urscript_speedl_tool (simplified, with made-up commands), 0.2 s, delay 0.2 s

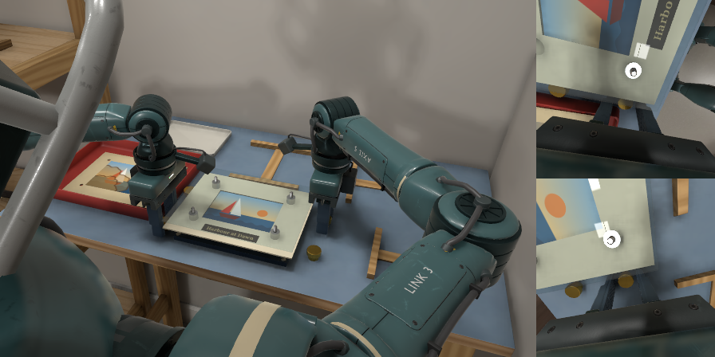R 115 532 638, 1 100 0, 31 0 95, 37. L -177 531 623, 0 100 -1, -31 -1 -95, 37. Base. Camera 546, 1 57 82, 100 -2 0

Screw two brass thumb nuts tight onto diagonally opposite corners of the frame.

right: speedl(in_tool([0.000, 0.000, 0.000, 0.00, 0.00, 0.00]), a=5)
right: rq_move(207)
left: speedl(in_tool([0.000, 0.001, -0.003, 0.02, 0.03, 0.00]), a=5)
left: rq_move(207)
set_base([0.000, 0.000, 0.00])
